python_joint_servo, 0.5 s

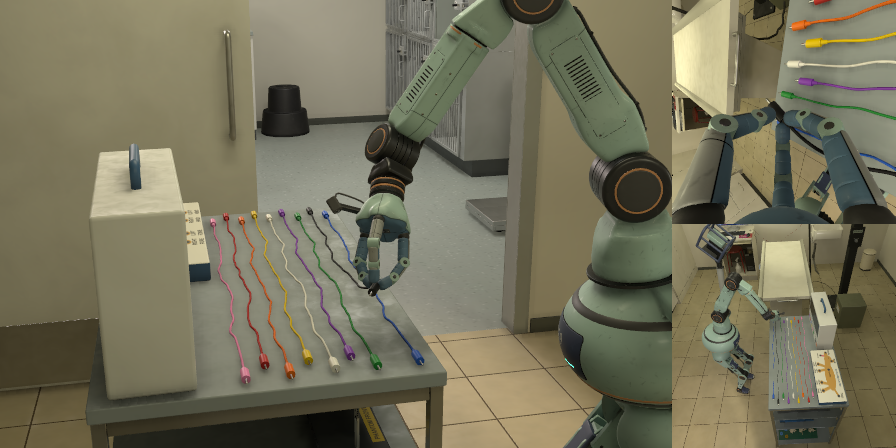R joints 2 16 122 67 51 50, 417 163 110, 13 70 -70, -19 -67 -71, 10, tips 0 -20 146, 9 4 146, -9 3 146. Torso joints 272. Base. Camera 446 1472 621, 3 -95 -30, -100 -2 -1
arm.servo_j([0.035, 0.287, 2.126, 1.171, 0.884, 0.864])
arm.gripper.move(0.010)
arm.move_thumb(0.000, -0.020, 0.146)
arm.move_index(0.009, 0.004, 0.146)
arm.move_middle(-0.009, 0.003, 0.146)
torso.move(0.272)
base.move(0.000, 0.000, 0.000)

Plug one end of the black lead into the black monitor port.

arm.servo_j([0.147, 0.292, 1.972, 1.177, 0.860, 1.173])
arm.gripper.move(0.000)
arm.move_index(0.000, 0.003, 0.142)
arm.move_middle(-0.001, 0.002, 0.142)
